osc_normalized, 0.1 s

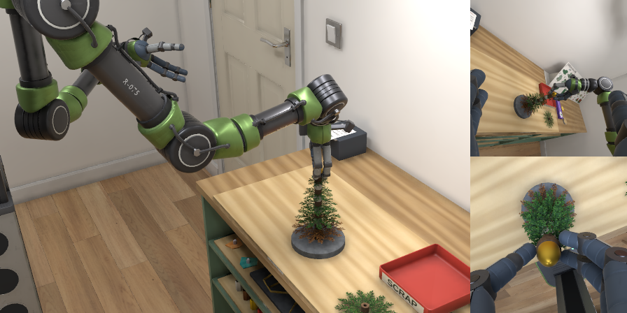R 642 -110 229, 0 -1 -100, -31 -95 1, 24, tips 0 -22 145, 12 19 147, -12 19 146. L 448 288 428, 81 -54 -22, -19 -61 77, 126, tips 0 75 145, 12 -74 147, -12 -74 147. Base. Camera -58 -1266 1005, 34 81 -48, 91 -41 -6

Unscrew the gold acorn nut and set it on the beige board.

[0.002, -0.003, 0.003, 0.000, -0.002, -0.320, 0.60, 0.000, 0.000, 0.000, 0.000, 0.000, 0.000, 0.000, 0.000, 0.000, 0.000, 0.000, 0.000, 0.000, 0.000, 0.000, -1.00, 0.000, 0.000, 0.000, 0.000, 0.000, 0.000, 0.000, 0.000, 0.000, 0.000, 0.000, 0.000]
